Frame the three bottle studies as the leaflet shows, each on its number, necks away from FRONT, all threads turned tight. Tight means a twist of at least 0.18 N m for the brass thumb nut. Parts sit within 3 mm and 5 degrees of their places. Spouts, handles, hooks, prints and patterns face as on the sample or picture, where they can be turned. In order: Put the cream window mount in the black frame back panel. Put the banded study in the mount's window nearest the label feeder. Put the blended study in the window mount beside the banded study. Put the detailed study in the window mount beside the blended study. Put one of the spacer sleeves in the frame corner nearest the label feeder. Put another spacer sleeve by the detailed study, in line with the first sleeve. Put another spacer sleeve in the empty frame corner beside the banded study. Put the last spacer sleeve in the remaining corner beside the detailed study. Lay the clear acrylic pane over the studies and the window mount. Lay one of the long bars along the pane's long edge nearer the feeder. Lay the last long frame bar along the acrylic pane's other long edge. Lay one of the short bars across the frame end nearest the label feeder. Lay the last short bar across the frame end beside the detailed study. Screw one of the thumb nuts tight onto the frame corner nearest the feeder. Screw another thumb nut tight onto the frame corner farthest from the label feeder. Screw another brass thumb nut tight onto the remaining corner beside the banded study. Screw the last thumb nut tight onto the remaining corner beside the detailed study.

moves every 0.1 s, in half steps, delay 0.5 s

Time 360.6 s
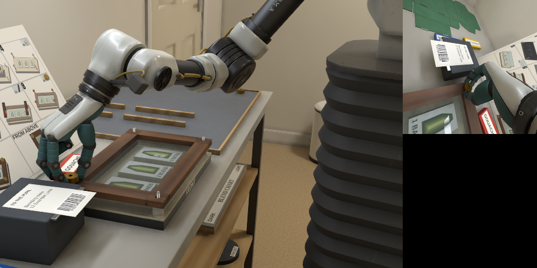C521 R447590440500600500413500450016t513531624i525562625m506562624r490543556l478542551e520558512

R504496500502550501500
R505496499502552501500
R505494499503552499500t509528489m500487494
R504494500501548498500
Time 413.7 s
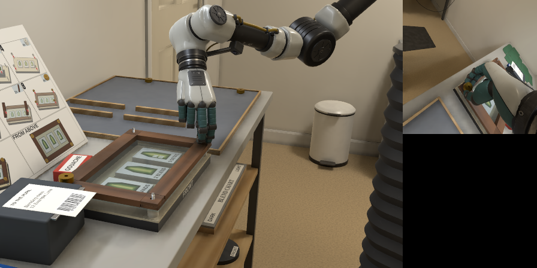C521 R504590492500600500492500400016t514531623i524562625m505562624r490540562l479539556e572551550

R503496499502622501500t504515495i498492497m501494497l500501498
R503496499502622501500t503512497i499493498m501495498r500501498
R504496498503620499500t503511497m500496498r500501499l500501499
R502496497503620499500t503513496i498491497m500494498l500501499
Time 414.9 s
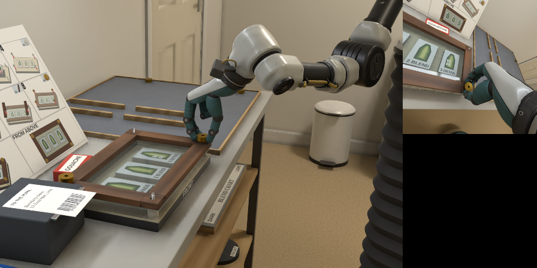C521 R504590492499600499438500578017t515531624i524562625m506562624r490542556l478541551e588552519

Rt505520493i498489496m500491496
Rt503515495i498492497m500493497
R503494499501498498500t501505499i499497499m500498499
R503494499501490498500t499499500i500501500m500501500
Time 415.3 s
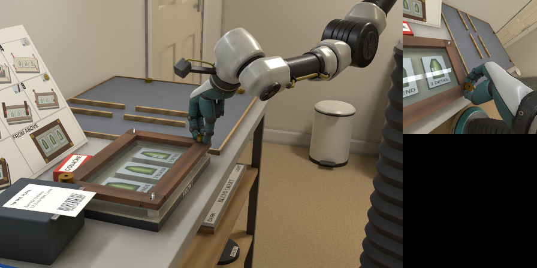C521 R504590492499600499461500592016t514531624i524562625m506562624r490543556l478541551e582542513

R503496499500460500500t499497500i500503500m500503500
R504496500500426500500t500495500i500505500m500505500
R504496500500398500500t500494500i500506500m500506500r500498503l500500503
R504496500500384500500t501496500m501506500r500499503l500499503
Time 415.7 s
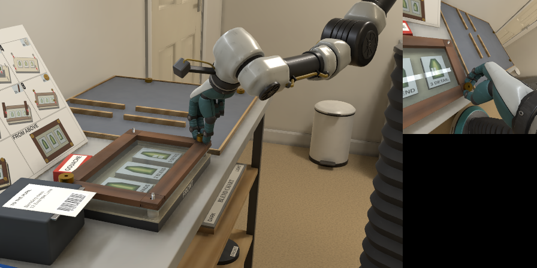C521 R504590492500600500461500592017t515530624i524563625m506563624r490543556l478541551e582542513

R503498502499378502500m501502501r500498506l501498506
R502496501499376502500i499500500r500499504l500499503
R502496501499376502500l500500503
R502496501499378502500r500500502l500500502
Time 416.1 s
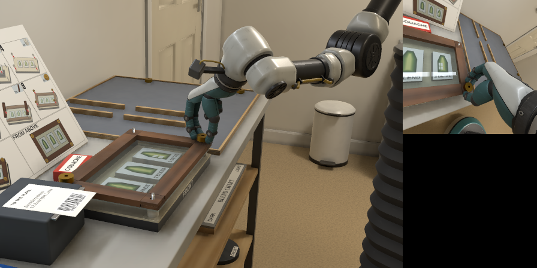C521 R504590491501600500420501560030t514524624i524569625m506569624r490542558l478541553e589553519

R502498501500378500500r500500502
R503496499500378500500r500500502
R501494498498378499500r500500502l501500501
R503494499498380499500
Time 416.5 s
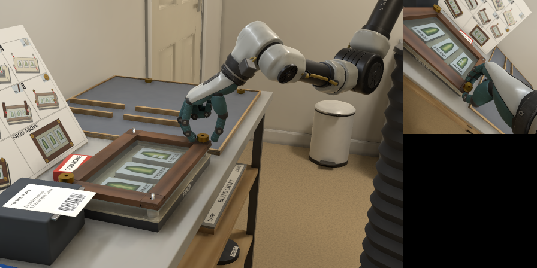C521 R504590492500600500400500491031t515524624i524570625m507570625r490541562l478540557e593563535

R502494501498384499500
R503496499499386497500l500499501
R503496499499394497500r500499501
R503494499499404497500
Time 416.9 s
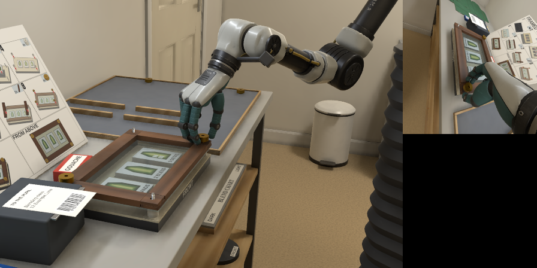C521 R504590492500600501447500415031t515524624i523570625m507570625r490541565l479540559e584561550

R502494501498420499500
R504494500498452499500
hold
hold
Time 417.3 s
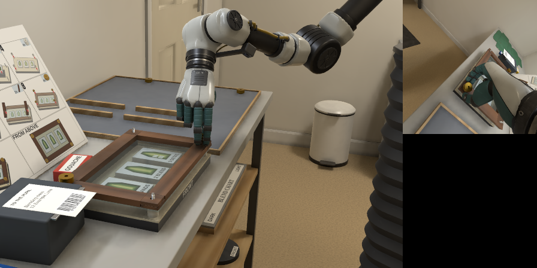C521 R504590491500600501510501401031t515524624i523570625m507570625r490540566l479539560e570550548

hold
hold
Rt500501500i500498500m500497500
R503496499500502500500t500504500i500496500m500495500
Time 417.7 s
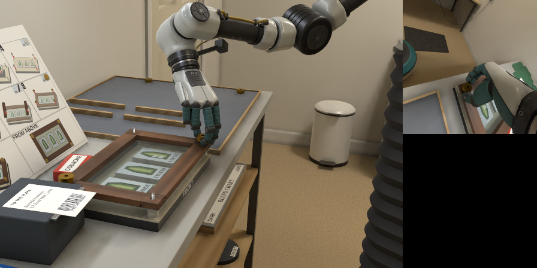C521 R504590491501600500546500411031t515524624i523570625m507570625r490540566l479539560e563539540

Ri500496500m500495500
R503496499502504501500i500496500m500495500
R503496499502510501500t500503500i500496500
R504498500500520500500
R503498502499546502500t500506499i500498499m500497499
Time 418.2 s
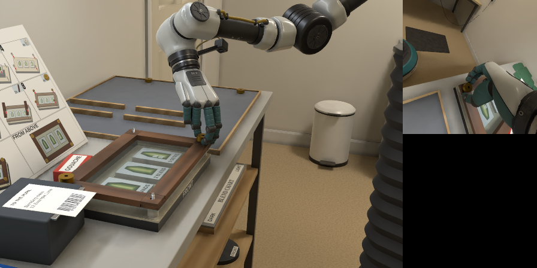C521 R504590492501600500545500411029t515524624i523569625m507568625r490540566l479539560e563539540

R503498502499574502500t502522493i499490497m499489495r500500498l501501498
R504496500500594500500t505535485i497483493m499482491r500500497l501500497
R504496500500606500500t506534485r500500497l501500497
R505496499500614500500t507532486i497482493m499482491r500500497l501500497
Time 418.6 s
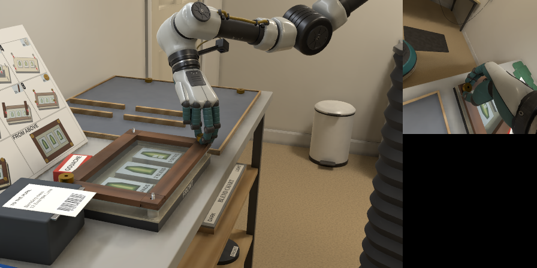C521 R504590491500600501541500409021t515527624i523564625m507563625r490540566l479539560e565542541

R505496499500620500500t507529488i498484495m498484493r500500497
R505496499500620500500t507526490i499486496m498486494r500500497l500500498
R505496499502620501500t506522492i499489496m498488495r500500497l500500498
R505496496502622501500t505516495i499491497m499491496l500500498
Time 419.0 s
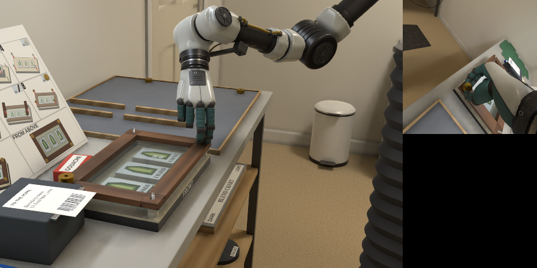C521 R504590492500600500492500400016t513531623i523562625m507561625r490540564l479539558e575554552

R505496496502620501500t504511497i498493498m499493497r500501497l500501498
R504496498502620501500t504508498i499495498m500495498l500501498
R504496498502620501500t504508498i499494498
R504496498502620501500t504510498i499493498m500494498r499501499l500501499
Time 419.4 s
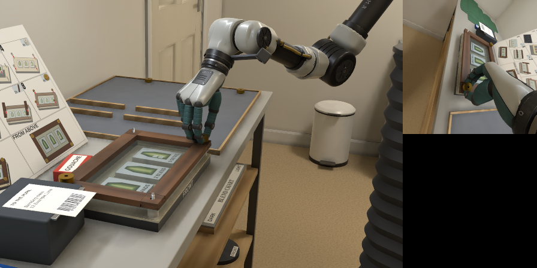C521 R504590492501600500423500436016t514531623i524562625m507561625r490540560l479539555e588563546

R503496495503620499500t504515496i498491498m500492497
R503496495503614499500t504518494i498490497m500491496r500502499l500501499
R502496497503606499500t504517495
R502496497502578501500t504516495i499491497m499492497
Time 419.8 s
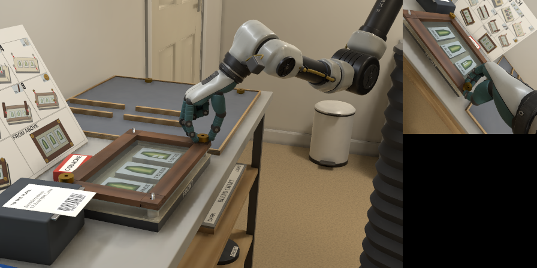C521 R504590492500600499402501521018t515529624i524563625m506561625r491540557l479540552e594561530

R502494497500542500500t504515496r499501499
R502494497500514500500i499492498
Rt505514496
Rm500493497
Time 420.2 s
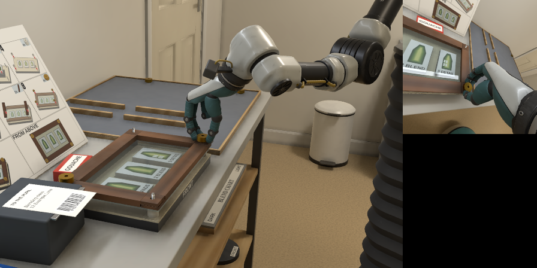C521 R504590492500600500438500578017t514530624i523562625m507561625r490542556l478541551e585547516

R503496499t505513496
hold
hold
R501496498500500500500
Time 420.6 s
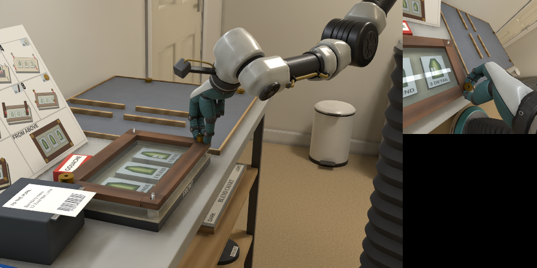C521 R504590492500600500461500592017t514530624i524562625m506561625r490543556l478541551e582542513

Rt503511497i499493498m500495498
R501496498500498500500t501505499i499497499m500498499
R502496497500492500500t500499500i500501500m500501500
R502496497501466498500t500497500i500503500m500503500
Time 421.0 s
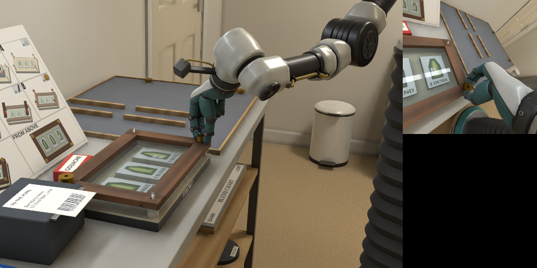C521 R504590492500600500461500592017t515529624i524562625m506560625r490543556l478541551e582542513

R502496497501432498500t501496500i500505500m500505500
R503496499500402500500t501494500i500506500m500508500r500499504l500500502
R504496500500386500500t500497500i500506500m500508500l500499503
R503496502500378500500i500505500m500504500r500498507l501498506
R502496501500378500500i500501500l500499503
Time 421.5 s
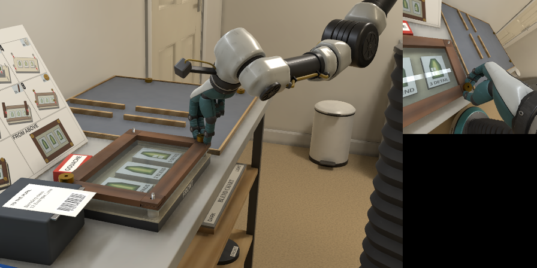C521 R504590492500600500454500589021t515528624i524565626m506563625r490543556l478541551e583544514

R502496501499376502500i500499500m501499500r500501503l500500502
R503496499499378502500r500500502l500500502
R503496499499376502500r500500502
R501496498498376499500r500499503
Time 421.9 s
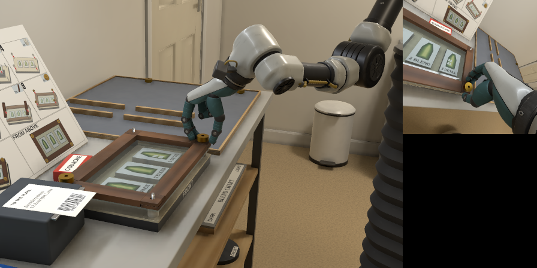C521 R504590492501600500407501536033t515523624i523571625m506571625r490541560l478540554e593559526

R500496500498378499500r500500501l501500501
R502496501498382499500r500499501l501500501
R503496499498384499500
R503496499499386497500l500500501
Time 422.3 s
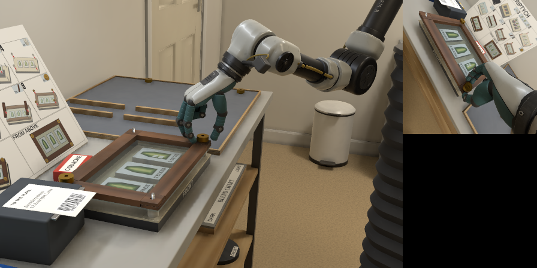C521 R504590492500600501410500456032t515523624i523570625m507570625r490541564l478540558e591564543

R503496499499392497500
R502496501501404498500
R502496501500416500500
R504494500500444500500
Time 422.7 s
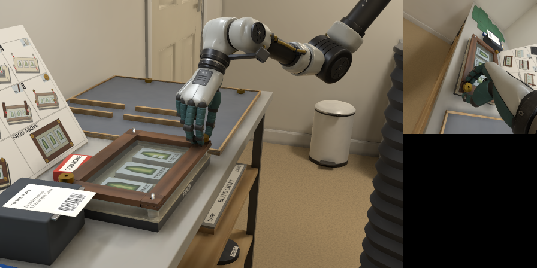C521 R504590492499600500470500405032t515523624i523570625m507570625r490540566l479540559e578557552

hold
R506496501500494500500
R503496502
hold
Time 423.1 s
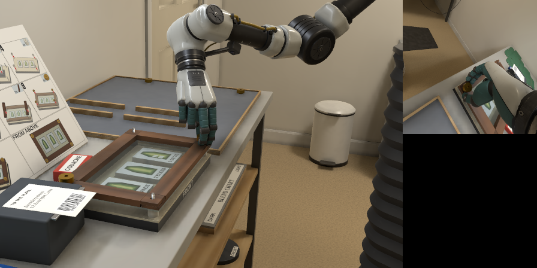C521 R503590492500600501535500406032t515523624i523570625m507570625r490540566l478540559e565543542

hold
R503496499500502500500t500504500i500495500m500495500
hold
R504496500500504500500i500495500m500495500
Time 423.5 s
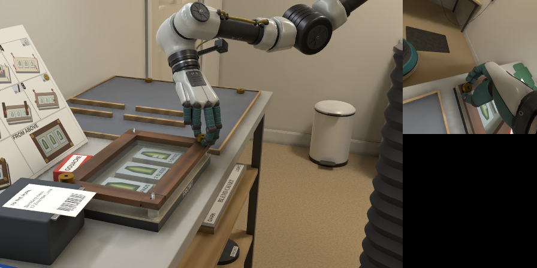C521 R504590492500600500546500411032t515523624i523570625m507570625r490540566l478540559e563539540

Rt500503500i500495500m500496500
R504498500500510500500t500503500i500497500
R503496499499518502500t500499500i500499500m500499500
R502498501502546501500t501515496i499493497m499493497r500501498l501500499
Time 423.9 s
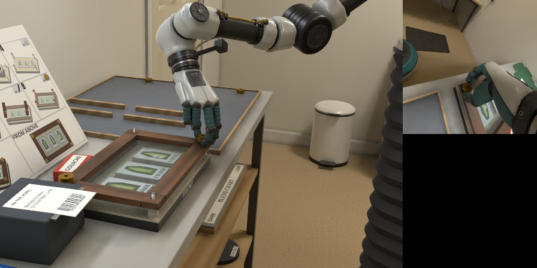C521 R504590492501600500545500411024t515526624i523566625m507566625r490540566l478540559e563539540

R502498501502574501500t503529489i498485495m499486494r500500497l501500497
R504498500500596500500t505535485i497482493m499484492
R504496500499606502500t505532487i497484494m499486493r500500497l501500498
R505496499500614500500t506531487i497483494m499485493r500500497l500500498
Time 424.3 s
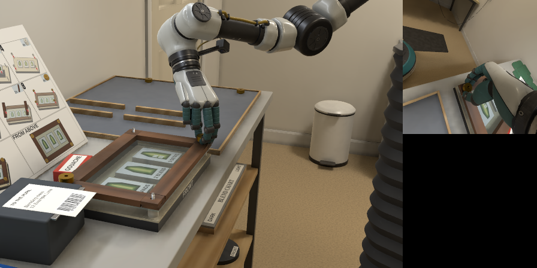C521 R504590492500600500539500408021t515527624i524563626m507563625r490540566l478540559e565542542

R505496499500618500500t506527490i498485495m499487495l500500498
R504496498500620500500t506523492i499487496m500489496r500500497l500500498
R504496498502622501500t505518494i499489496m500491496l500501498
R504496498502622501500t504513496i499492497m500494497r500501497l500501498
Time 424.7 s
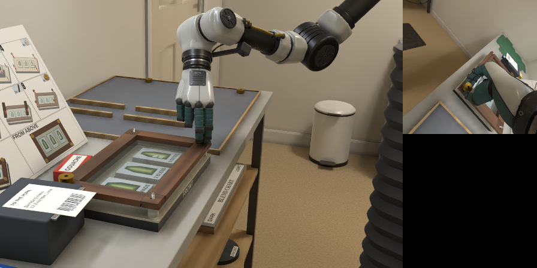C521 R504590492500600500473500404016t513531623i523562625m506561624r490540562l479540556e575555552

R504496498502620501500t503509498i499494498m500496498l500501498
R504496498502618501500t503507499i499495499m500496499r500501498l500501498
R504496498503620499500t504510497i499493498m500495498
R504496498503620499500t504514496i498492497m500494497r500501499
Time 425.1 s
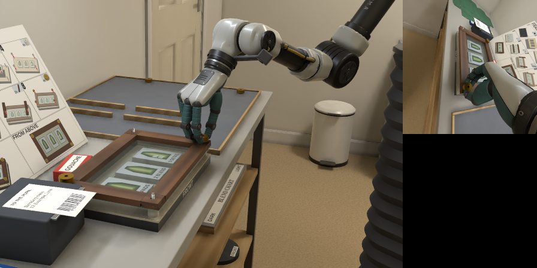C521 R504590492501600499417500444016t514530624i524562625m506561625r490540560l479540554e588563546

R504498498503620499500t504513496
R504496498503614499500t504514496r500501499
R502496497503604499500t504518494i499490497m500492497r500501499
R502496497503580499500t505523492i498488496m500490496r500502499
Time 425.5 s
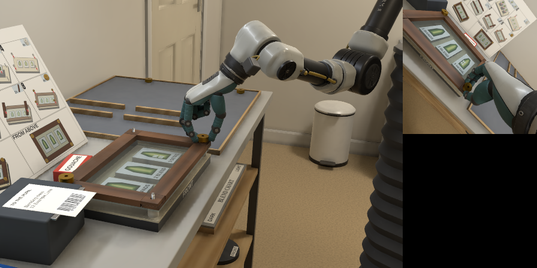C521 R504590492500600499402501521018t514529624i524562625m506561625r490541557l478541551e594561530

R504494498503542499500
hold
Rt506521493m499490496
Rt506520494
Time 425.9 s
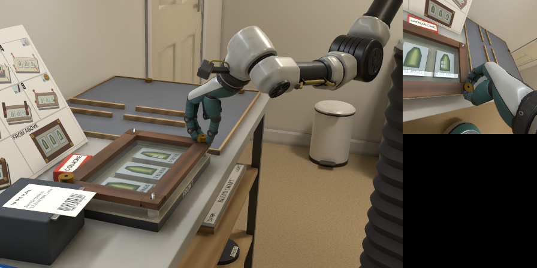C521 R504590492500600499444500583017t514529624i524562625m506561624r490542556l478542551e585547516

Rt504515496i499491498m499493498
R502496497500498500500t501505499i500497499m500498499
R502496497498490499500t500499500i500501500m501501500
R504496498498458499500t500497500i500503500m501503500
